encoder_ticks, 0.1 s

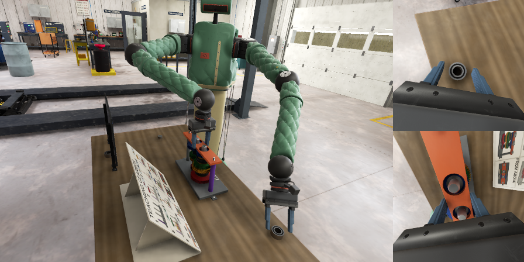R joints 87 15 -102 75 -90 77 26, 892 51 935, -1 0 -100, 55 -83 0, 53. L joints 80 24 -118 40 -93 27 33, 1150 376 793, 61 4 -79, 5 -100 0, 65. Torso joints 751. Base. Camera 1712 137 1395, -89 -12 -43, -16 99 6
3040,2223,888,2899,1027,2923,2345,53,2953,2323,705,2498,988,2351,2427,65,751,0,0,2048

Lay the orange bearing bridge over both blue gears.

3040,2223,888,2900,1026,2922,2345,41,2944,2318,709,2486,992,2347,2419,65,751,0,0,2048
